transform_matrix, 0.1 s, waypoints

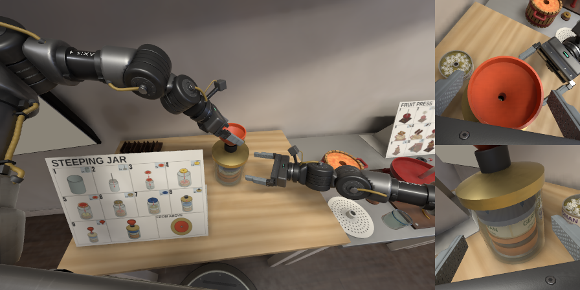R 495 -96 112, 31 91 -26, 95 -33 -1, 110. L 526 -3 252, 30 -63 -72, -90 -44 1, 110. Base. Head 5 45. Camera 132 7 578, 70 6 -71, 9 -100 0
right matrix: 0.092 0.945 0.314 0.495 0.247 -0.327 0.912 -0.096 0.965 -0.007 -0.263 0.112; gripper: 0.110
left matrix: 0.319 -0.900 0.297 0.526 -0.647 -0.436 -0.625 -0.003 0.692 0.008 -0.721 0.252; gripper: 0.110
base: 0.000 0.000 0.000
head: 0.091 0.789

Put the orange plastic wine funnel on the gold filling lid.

right matrix: 0.093 0.945 0.315 0.494 0.250 -0.328 0.911 -0.095 0.964 -0.006 -0.267 0.112
left matrix: 0.321 -0.900 0.295 0.512 -0.650 -0.435 -0.623 0.024 0.689 0.008 -0.725 0.316
base: 0.000 0.000 -0.001
head: 0.086 0.790
